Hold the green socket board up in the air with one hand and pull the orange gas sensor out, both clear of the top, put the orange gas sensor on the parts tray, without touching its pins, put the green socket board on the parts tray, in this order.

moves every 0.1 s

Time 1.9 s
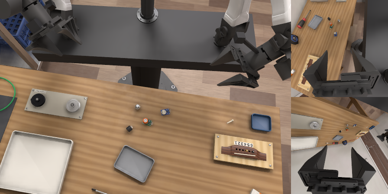C569 R445658347552569450584450519075 L555667334432571480485513598075

R500500500500500500462 L500500500500500500463
R501501498502501499500 L495501496497505499500
R503502495504503496500 L488503491491512497500
R506503490507505493500 L479507484484521495500
R508504486509506491500 L472510478478530494500
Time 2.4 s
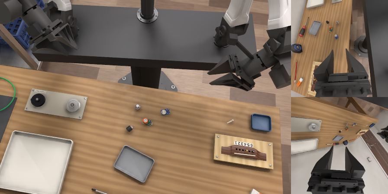C569 R446658345554569453582444512037 L550669330432571483504527596038

R510505483511507490500 L468511475475535493500
R510505483513508489500 L466512475473538493500
R510506483513508489500 L467513477472538494500
R510506482513508489500 L469514478472538495500
R511506481513508490500 L471514480472538496500
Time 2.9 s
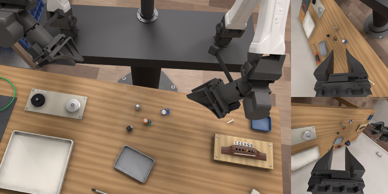C569 R451661337560569460572431489037 L535675319432573492557559557038

R511506481514508490500 L472513481472538497500
R510505481514508490500 L473513482472539498500
R509505481514508490500 L474512482472539498500
R509505482513508491500 L476512484472538499500
R510505482514508491500 L477512485472538500500
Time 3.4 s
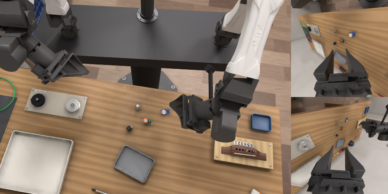C569 R455663329566568467558427464037 L523680310432574502573567485038

R511505483514508491500 L479513487473539500500
R511505482515508491500 L481512488473539501500
R511505482515508492500 L483511489473539502500
R511505482515508492500 L485510490473538503500
R511505482515508492500 L486511491473539504500
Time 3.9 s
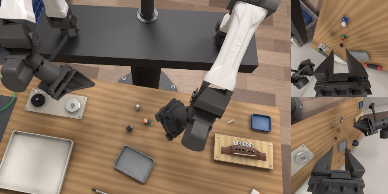C569 R460666321571566475542432440037 L515685305434575511540546421038

R510505483515507492500 L487511493473539504500
R510505483515507493500 L488512493473539505500
R511505483515508493500 L489511494474539506500
R510505483515508494500 L490511496477535506500
R509505484514507494500 L492510498480529505500
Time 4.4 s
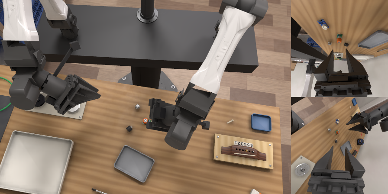C569 R465668314575564483527446420037 L510690302437576519482509402038

R508505484513506495500 L494509499487520504500
R508504485512505495500 L496509500494510502500
R506503489509504497500 L497506501
R504502494 L498503500499501500500
R502500498502501499500 L499502500
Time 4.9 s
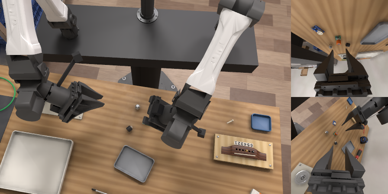C569 R468670309577563487520458412037 L508693302438576520469500405038

hold
hold
R500500499 L497507502500501501500
L491517505500502502500
L488525506500502503500
L489530506500502504500
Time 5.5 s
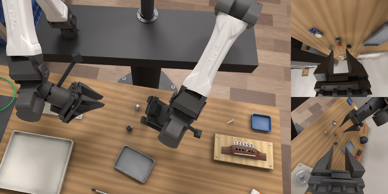C569 R468670309577563487519458411037 L506698304437575521468499405038

L492528504
L494522503
L496513501
hold
hold
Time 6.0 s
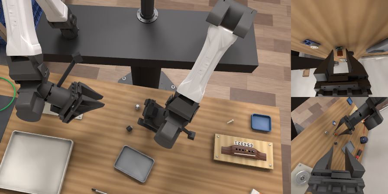C569 R468670309577563487519458411037 L503707305435573522466498406038

L500501501
hold
L500502501
L500503501
L501504501
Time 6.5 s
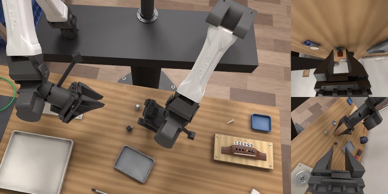C569 R468670309577563487519458411037 L503707305435573522466498406038

L501505501
L500504501
hold
L500502500500500500462
hold
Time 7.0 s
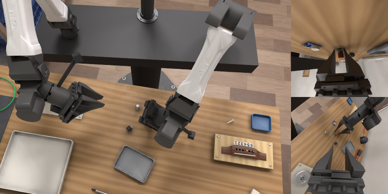C569 R468670309577563487519458411037 L504708305435573522467499406021

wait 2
L500501500
L500495500
L499487500
L497479499496495500500
R501499500 L496476499492491501500
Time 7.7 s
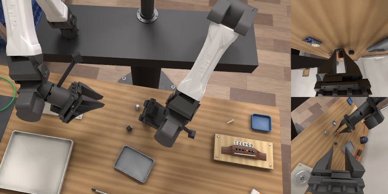C569 R468670309577563487519458411037 L503704305435573520468497405021

R502500500 L494476500489487501500
R503501499 L492477501488486501500
R504502500 L489479502487485500500
R505503500 L488480504487485500500
R507504500 L487482505487485501500
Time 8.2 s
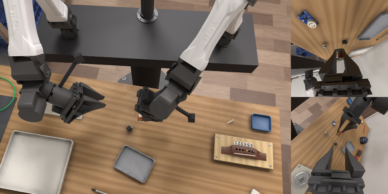C569 R469671309577562487519458411037 L499694306433574491490479403021

R510505500 L485483506487485501500
R512507501 L483484506487485501500
R514508501 L482485506488486501500
R513508501 L484488506490488501500
R511507501 L487492505492491501500
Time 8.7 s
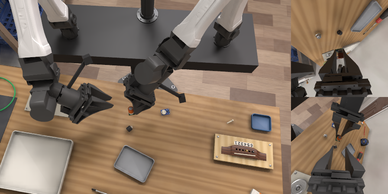C569 R475673309577562487519458411037 L492687309438569462511460409021

hold
L497498501498498501500
hold
hold
R507508498504502500500
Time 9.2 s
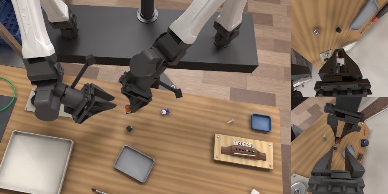C569 R476674310577562487519458411037 L490686309439567457515457411021

R513515497508504500500
R518519497512505500500
R518519497513506500500
R517517499510504500500
R515512499
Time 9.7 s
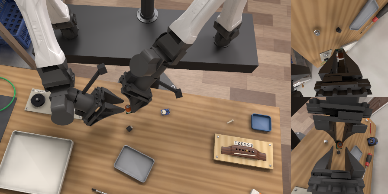C569 R483681309577564492513473405037 L490686309439567457515457411021

R511508499
R508505499
hold
hold
hold
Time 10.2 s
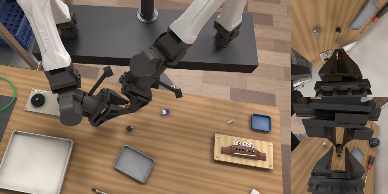C569 R486683309577564492513473404037 L490686309439567457515457411021

R499503499501501501500
R497505498501501501463
hold
hold
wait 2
R499500501 L499498498
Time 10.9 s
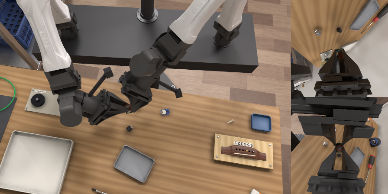C569 R486684308577564492512474404017 L490687310439567458515457411021

R499498502 L499499497
R498494503 L500500497
R498490504 L501502497
R498487505 L502505497
R499485506 L505507497
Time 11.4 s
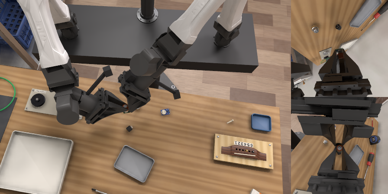C569 R484682308574567490511474404017 L488686309436564458515457411021

R499483507 L508510497
R500480509 L512513497
R501478510 L515516497
R503477511 L519518498
R505479512
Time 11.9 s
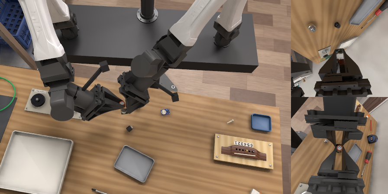C569 R482678309573567490511473404017 L487686308433561458515456411021

L516515500
hold
hold
R498498499495496501500 L510504501503497498500
R495498496490493504500 L515503499505495500500
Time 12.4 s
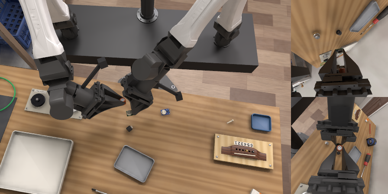C569 R482676311575565491513473405017 L491689308438566457516457411021

R494500490482488508500 L518501496506493501500
R494504486476485512500 L518500491506492502500
R495507480472483515500 L519499486506492503500
R495509476472483517500 L520499481507492503500
R498510473472482518500 L520498477507492503500
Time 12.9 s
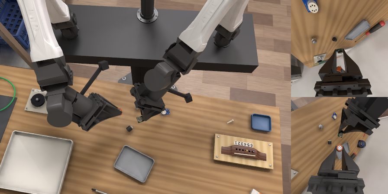C569 R480678302564574480544443430017 L500689302442568456530468410021

R501511470472481518500 L519499475507492503500
R503513468473481519500 L519500474507492503500
R504514467473481519500 L518500472507492503500
R504516467474482520500 L517500470507492504500
R504516466474482521500 L516500470507492504500
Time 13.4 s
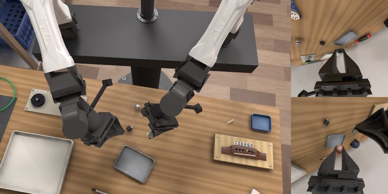C569 R482684287549579463577441475017 L509689289443570456543480412021

R505517466475482522500 L515500471507492503500
R505517467476482522500 L513499472507492503500
R505517471476482523500 L511499474507492503500
R505517475477483524500 L510500477507492504500
R504514481480485521500 L508500483507493503500
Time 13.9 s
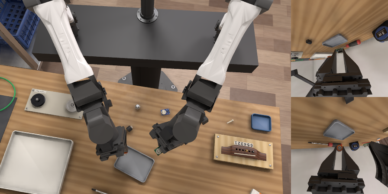C569 R484692274534576444594472518017 L514689277445572457555491417021

R503512487484488517500 L505500489506494503500
R503511492489492512500 L503499493505494502500
R501510495494496508500 L501500496504495502500
R500507498497498504500 L501500498503497501500
L500500499
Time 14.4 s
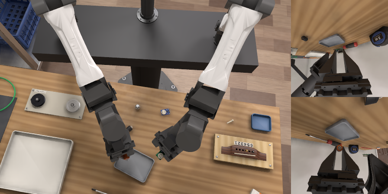C569 R485696271529572437595489530017 L516689275446573457561498421021

hold
hold
R500511497501499503500
R501521495502497505500
R501528496502497505500
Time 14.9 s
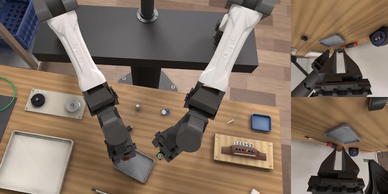C569 R485699270527574439594491532017 L516688274446573457561498421021

R501529498501498504500
R500525499
R500519498500499501500
R500512499
R501508499
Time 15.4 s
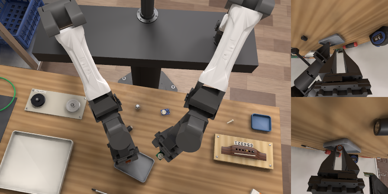C569 R485710270526576440594494534017 L516688274446573457561498421021

R500504499
hold
hold
R499503502501500500513
hold
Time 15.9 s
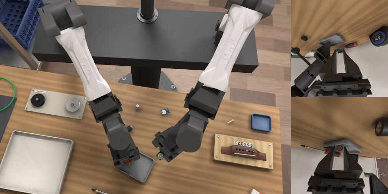C569 R485710269526575440594494534030 L516688274446573457561498421021

hold
hold
R500501501
R499494502 L498501500
R496484504 L495502499
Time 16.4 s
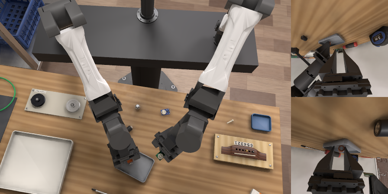C569 R485709270526576440594494533030 L515688274446573458561498420021

R488471510 L486503495
R478463516500500500540 L476505491
R468465523500500500540 L469507489
R462472529500500500540 L469509489
R458479533501500500540 L473510490
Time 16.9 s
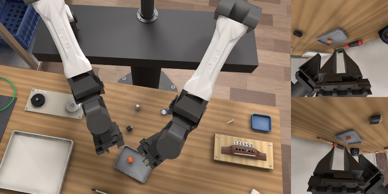C569 R472694278526575439594494533030 L504691270446573458561499421021

R455484535501500501540 L477511492
R453487535501499500540 L483512494
R454489535501499500523 L488512495
R461491530 L493509496
R470493523 L497507497
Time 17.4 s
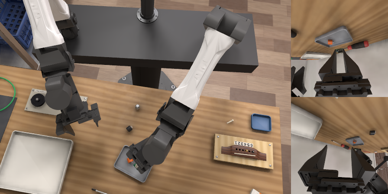C569 R452689292526575440594494534075 L498696267446573458561499420021

R483497514
hold
R498500503
hold
R500500501500500500500
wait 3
